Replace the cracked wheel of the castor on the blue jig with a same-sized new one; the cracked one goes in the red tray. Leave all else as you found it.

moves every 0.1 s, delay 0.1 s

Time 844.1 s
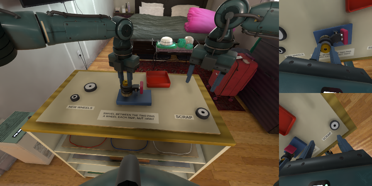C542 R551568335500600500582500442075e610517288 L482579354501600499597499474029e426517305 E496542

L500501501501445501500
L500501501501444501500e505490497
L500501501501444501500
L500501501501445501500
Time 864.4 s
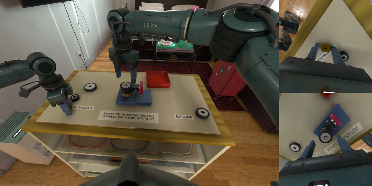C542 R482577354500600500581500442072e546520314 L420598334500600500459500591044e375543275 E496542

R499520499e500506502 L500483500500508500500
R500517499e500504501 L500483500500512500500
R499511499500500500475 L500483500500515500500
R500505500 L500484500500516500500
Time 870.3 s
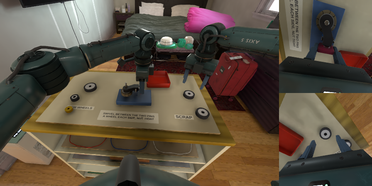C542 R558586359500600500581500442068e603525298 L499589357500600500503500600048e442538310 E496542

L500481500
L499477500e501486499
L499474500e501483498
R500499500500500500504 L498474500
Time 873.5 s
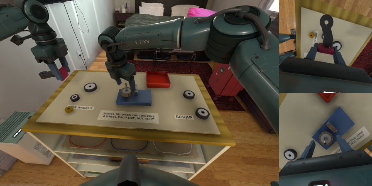C542 R482587354512598517581500442072e543521314 L418568353500600500504500600048e387531288 E496542

R500518500
R500511500
R500505500
hold
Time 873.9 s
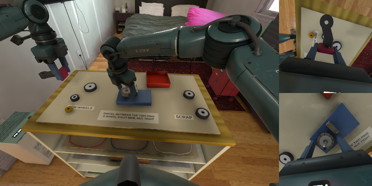C542 R482593354512598517581500442072e543523315 L418568353500600500504500600048e387531288 E496542

hold
R500500500500500500475
hold
hold
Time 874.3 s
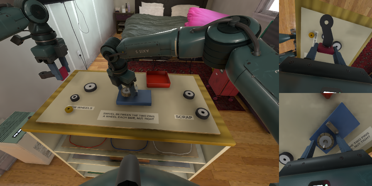C542 R482593354512598517581500442059e543523315 L418568353500600500504500600048e387531288 E496542

hold
hold
hold
R500500500500500500495
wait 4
R500493500
R500485500
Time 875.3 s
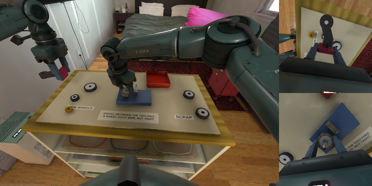C542 R482593354512598517581500442051e543523315 L418568353500600500504500600048e387531288 E496542

R500476500
R500471500
R500469500
R501470501
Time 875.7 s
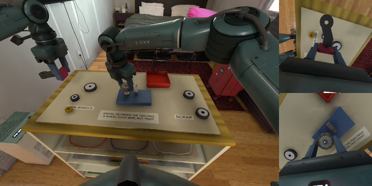C542 R482582354512598517581500442051e543518313 L418568353500600500504500600048e387531288 E496542

R509474508500497500500
R519478517500494500500
R529485526500492500500e518495500
R535491532500491500500e520499501
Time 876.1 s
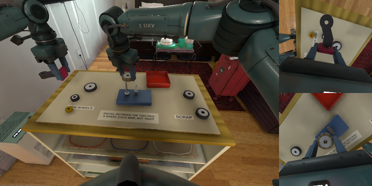C542 R487571359511598518585500447051e548514313 L418568353500600500504500600048e387531288 E496542

R538496534500491500500e521503502
R538499534500491500500
R538502534500491500500
R537506534500491500500
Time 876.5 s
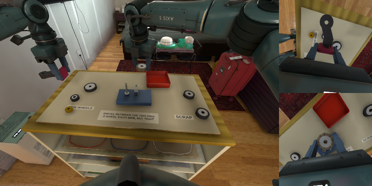C542 R503570373508598519591500459051e556517314 L418568353500600500504500600048e387531288 E496542

R536513533501491500500
R533520530501491499500
R527527524500491499500
R519530517500492500500
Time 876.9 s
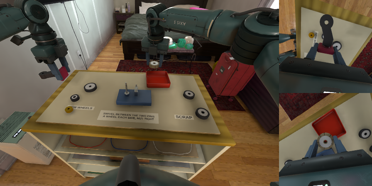C542 R518577387506598520596500471051e560524316 L418568353500600500504500600048e387531288 E496542

R511529511501494500500
R505525506501495500500
R501519502500496500500
R501512500500498500500
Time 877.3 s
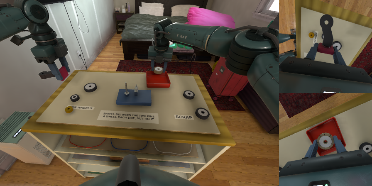C542 R522589391504598520598500480051e561530317 L418568353500600500504500600048e387531288 E496542

R500506500
hold
hold
hold
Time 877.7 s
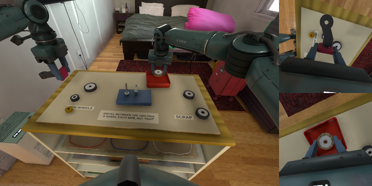C542 R522591391504598520598500481051e561531317 L418568353500600500504500600048e387531288 E496542

R500506499
R499513498
R499519498
R500519499
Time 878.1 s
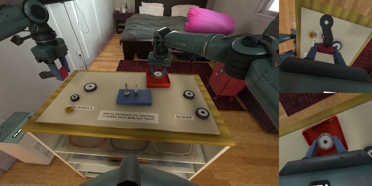C542 R522596390504598520598500481051e562533317 L418568353500600500504500600048e387531288 E496542

R501516500
R501511500500499500512
R500506500
R500502500500500500500
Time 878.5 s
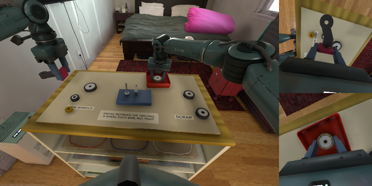C542 R522601390504598520598500482062e562536317 L418568353500600500504500600048e387531288 E496542

hold
hold
hold
R500495500
R500489500
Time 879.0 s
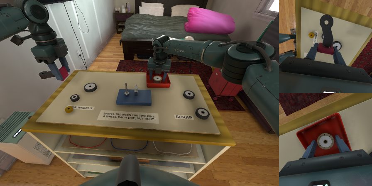C542 R522600390504598520598500482063e562535317 L418568353500600500504500600048e387531288 E496542

R500483500
R501480498500500500509
R508478487499503500500
R517481474497506501500
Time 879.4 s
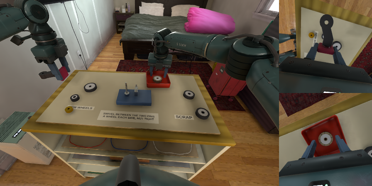C542 R523592388504598520598500480072e565531316 L418568353500600500504500600048e387531288 E496542

R525486464496508501500e544481486
R530492456495509501500e548482482
R531496453495509501500
R532498452495509502500
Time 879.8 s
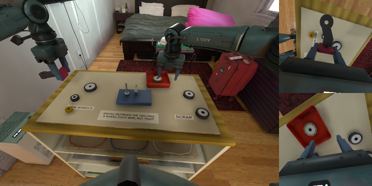C542 R535588371505599514595500468072e584524309 L418568353500600500504500600048e387531288 E496542

R532500451495509502500
R532501452495510502500
R532502452495510502500
R531503453495509502500
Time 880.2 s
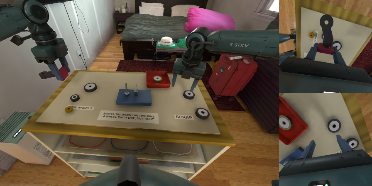C542 R549588351503600507589501455072e604523297 L418568353500600500504500600048e387531288 E496542

R529505455496508502500e534504466
R527507460496508502500
R522509467496507501500
R517511475497505501500
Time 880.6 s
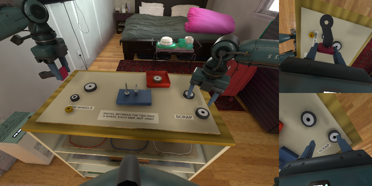C542 R560590334501600502584501445072e616526284 L418568353500600500504500600048e387531288 E496542

R511511483498504501500
R506510491
R502506496499501500500
R500502499
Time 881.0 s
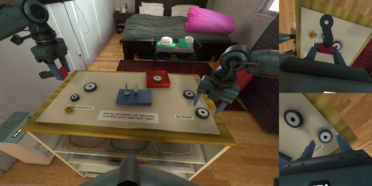C542 R563594329500600500582500442072e620529279 L418568353500600500504500600048e387531288 E496542

hold
hold
R500505501
R500511501
R500515501
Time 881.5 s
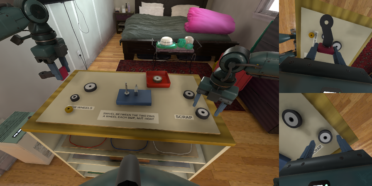C542 R563596329500600500581500442072e620529280 L418568353500600500504500600048e387531288 E496542

R500515500
R499512500
R500509500
R500505500
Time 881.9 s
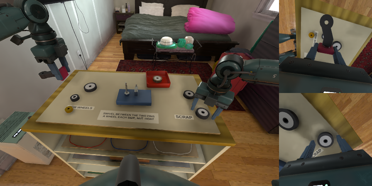C542 R563601329500600500582500442072e619531281 L418568353500600500504500600048e387531288 E496542

hold
hold
R500499500500500500475
hold
hold
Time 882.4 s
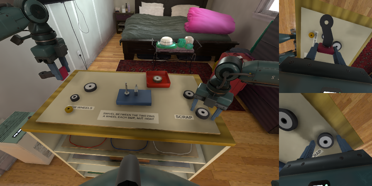C542 R563602329500600500581500442065e619531281 L418568353500600500504500600048e387531288 E496542

hold
hold
hold
R500500500500500500494
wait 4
R500492500
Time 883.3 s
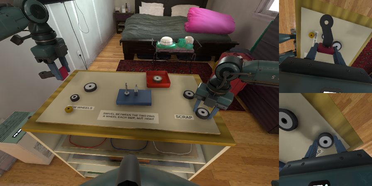C542 R563602329500600500581500442051e619531281 L418568353500600500504500600048e387531288 E496542

R500483500
R499470500e500489497
R497461501e498484498
R493454502
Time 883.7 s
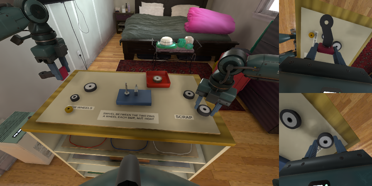C542 R563592329500600500581500442051e619527280 L418568353500600500504500600048e387531288 E496542

R488452503
R476459507
R464472511
R455486514
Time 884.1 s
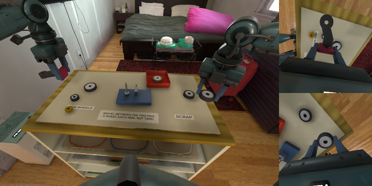C542 R555574332500600500581500442051e612519286 L418568353500600500504500600048e387531288 E496542

R451496515e464484532
R449500515e461485530
R448500516
R449500515
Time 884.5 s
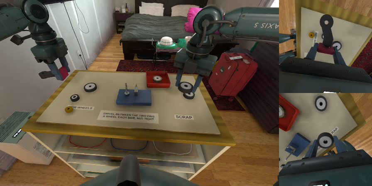C542 R534572338500600500581499442051e595513300 L418568353500600500504500600048e387531288 E496542

R449500516
R449500515
R449500515
R449500515
